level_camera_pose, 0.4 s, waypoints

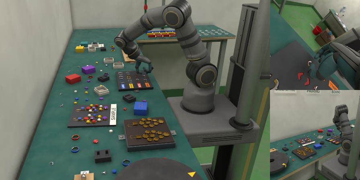R 45 484 1150, 0 100 0, 99 0 17, 10, tips 14 24 91, 15 55 92, 5 37 62. Base. Camera 504, 0 45 90, 100 0 0
R511621537500600500599500517010t500500500i500500500m500500500 B500500500

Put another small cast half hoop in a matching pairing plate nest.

R511621537500600500598500518010 B498543503
